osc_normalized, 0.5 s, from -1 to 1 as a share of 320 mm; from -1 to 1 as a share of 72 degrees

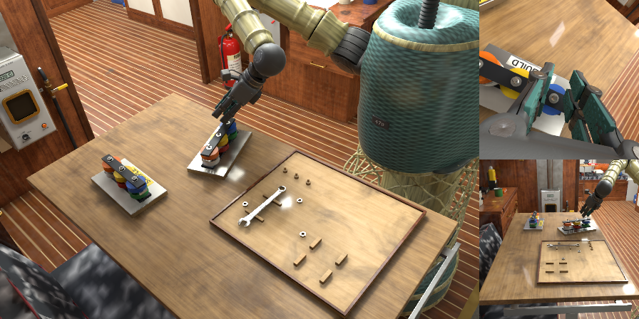R 566 -301 962, 40 -51 -76, -78 -62 0, 25. Camera 1128 587 1653, -43 -63 -64, -78 62 -9

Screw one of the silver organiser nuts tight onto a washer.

[0.084, 0.178, 0.050, 0.085, 0.089, 0.171, 0.55]
